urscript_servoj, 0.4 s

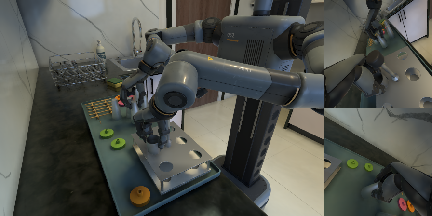R joints 63 59 -67 120 43 -88 97, 583 -131 96, 0 3 -100, 92 -38 -2, 20, tips 17 27 124, 25 63 125, 6 64 125, -13 41 63. L joints 62 47 -47 83 97 -73 -39, 637 101 97, -2 1 -100, -17 99 2, 36, tips 16 -19 124, 26 -70 125, 6 -72 125, -14 -43 56. Torso joints 628. Base. Camera 852 462 428, -49 -73 -48, -82 57 -2
servoj([1.0919, 1.0372, -1.1741, 2.0883, 0.7558, -1.5399, 1.6896]) # right
rq_move(203) # right
set_thumb([0.017, 0.027, 0.124]) # right
set_index([0.025, 0.063, 0.125]) # right
set_middle([0.006, 0.064, 0.125]) # right
set_ring([-0.013, 0.041, 0.063]) # right
servoj([1.0779, 0.8123, -0.8170, 1.4484, 1.6860, -1.2768, -0.6844]) # left
rq_move(160) # left
set_thumb([0.016, -0.019, 0.124]) # left
set_index([0.026, -0.070, 0.125]) # left
set_middle([0.006, -0.072, 0.125]) # left
set_ring([-0.014, -0.043, 0.056]) # left
set_torso([0.628])
set_base([0.000, 0.000, 0.0000])

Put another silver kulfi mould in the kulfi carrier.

servoj([0.9869, 1.1780, -0.9719, 2.0949, 1.0397, -1.3322, 1.7243]) # right
rq_move(242) # right
set_thumb([0.018, 0.043, 0.120]) # right
set_index([0.024, 0.057, 0.123]) # right
set_middle([0.006, 0.055, 0.122]) # right
set_ring([-0.013, 0.041, 0.059]) # right
servoj([1.0861, 0.8170, -0.8090, 1.4514, 1.6932, -1.2880, -0.6730]) # left
rq_move(126) # left
set_thumb([0.016, -0.012, 0.124]) # left
set_index([0.027, -0.080, 0.125]) # left
set_middle([0.006, -0.080, 0.125]) # left
set_ring([-0.014, -0.042, 0.060]) # left
set_base([0.000, 0.000, 0.0002])
